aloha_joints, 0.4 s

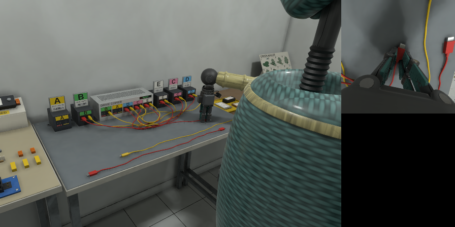R joints 117 108 64 121 -97 -95 161, 430 -640 19, -1 -1 -100, -56 83 0, 16. Torso joints 566. Base. Camera 113 577 598, 36 -84 -41, -91 -42 6
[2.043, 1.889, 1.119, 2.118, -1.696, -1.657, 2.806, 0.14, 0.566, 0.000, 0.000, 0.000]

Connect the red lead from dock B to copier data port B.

[2.068, 1.839, 1.173, 2.121, -1.638, -1.718, 2.745, 0.00, 0.566, 0.000, 0.000, 0.000]
